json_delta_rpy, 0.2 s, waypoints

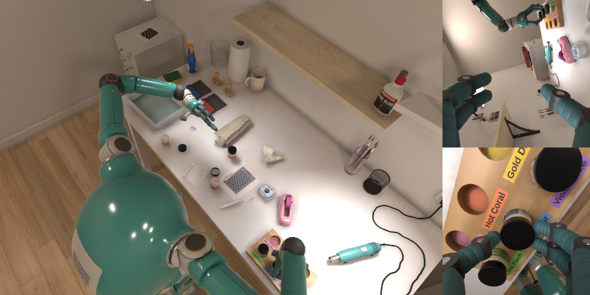R 332 -396 66, 0 5 -100, -87 -50 -3, 38, tips 0 -28 145, 12 28 146, -12 26 147. L 469 170 258, -1 -100 0, 34 0 -94, 59, tips 0 39 145, 12 -38 147, -12 -38 146. Base. Camera -59 -479 1305, 38 42 -82, 77 -64 3

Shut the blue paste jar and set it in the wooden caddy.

{"right": {"position": {"x": 0.0, "y": -0.2, "z": -0.6}, "rotation": {"roll": 0.0, "pitch": 0.1, "yaw": 0.0}, "grip": 0.46, "thumb": {"thumb_x": 0.0, "thumb_y": -10.4, "thumb_z": 0.0}, "index": {"index_x": 0.0, "index_y": 8.8, "index_z": 0.0}, "middle": {"middle_x": 0.0, "middle_y": 11.9, "middle_z": 0.0}}, "left": {"position": {"x": 0.2, "y": -0.1, "z": 0.2}, "grip": 0.48, "thumb": {"thumb_x": 0.0, "thumb_y": 0.5, "thumb_z": 0.0}, "index": {"index_x": 0.0, "index_y": -0.3, "index_z": 0.0}, "middle": {"middle_x": 0.0, "middle_y": -0.3, "middle_z": 0.0}}, "base": {"forward": 0.1, "left": 0.4, "turn_left": 0.0}}
